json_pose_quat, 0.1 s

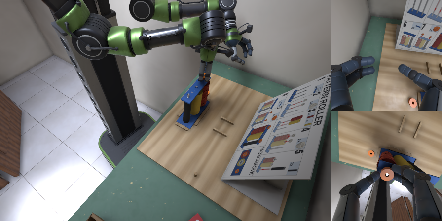R 403 204 185, 1 -1 -100, 57 -82 1, 26, tips 0 -23 143, 12 19 145, -12 21 146. L 457 418 171, 68 18 -71, 25 -97 0, 46, tips 0 32 129, 12 -31 131, -12 -31 131. Base. Camera 737 -283 687, -48 40 -78, 67 74 -4
{"right": {"position": [0.403, 0.204, 0.185], "rotation": [0.007, 0.954, 0.299, 0.002], "gripper": 0.026, "thumb": [0.000, -0.023, 0.143], "index": [0.012, 0.019, 0.145], "middle": [-0.012, 0.021, 0.146]}, "left": {"position": [0.457, 0.418, 0.171], "rotation": [0.048, -0.917, -0.119, -0.378], "gripper": 0.046, "thumb": [0.000, 0.032, 0.129], "index": [0.012, -0.031, 0.131], "middle": [-0.012, -0.031, 0.131]}, "base": [0.000, 0.000, 0.000]}

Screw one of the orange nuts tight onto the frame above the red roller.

{"right": {"position": [0.403, 0.204, 0.187], "rotation": [0.002, 0.823, 0.569, 0.002], "gripper": 0.025, "thumb": [0.000, -0.021, 0.143], "index": [0.012, 0.018, 0.146], "middle": [-0.012, 0.022, 0.146]}, "left": {"index": [0.012, -0.032, 0.131]}}
